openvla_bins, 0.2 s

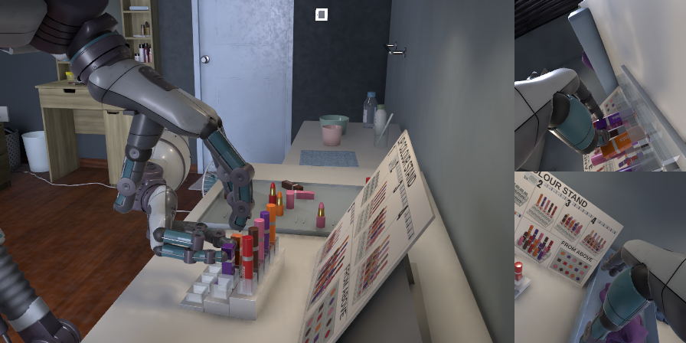R -88 38 587, 0 96 29, 97 7 -22, 119, tips 21 -14 152, 30 130 154, 6 130 155. L -60 130 850, 94 24 -24, 30 -25 92, 9, tips 21 -38 152, 23 -80 155, 9 -55 80. Base. Camera 462, 0 -96 -30

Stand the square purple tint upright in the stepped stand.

128 128 128 128 128 128 255 128 128 128 128 128 128 128 128 128 128 128 128 128 128 128 50 128 131 128 128 128 128 128 129 132 128 128 128
